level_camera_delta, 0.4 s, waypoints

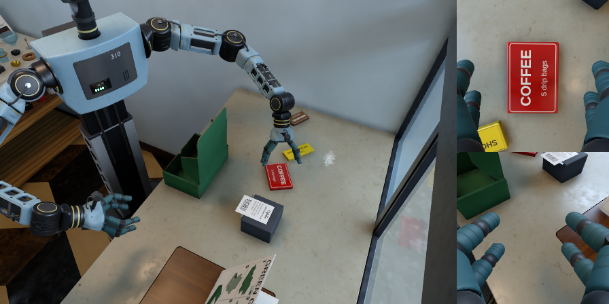R -292 831 526, 77 50 39, 46 0 -89, 64, tips 19 -40 131, 19 40 131, -19 40 131, -19 -40 131. L 201 923 818, 4 89 -45, -100 -1 -10, 112, tips 18 66 131, 19 -66 131, -19 -66 131, -19 66 131. Base. Camera 1024, 0 73 68, 100 0 0

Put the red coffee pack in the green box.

R500500500500500500500t500500501i500500500m500501499r500500500 L502551487500500500489t500493502i500512503m500511503r500489503 B500500500
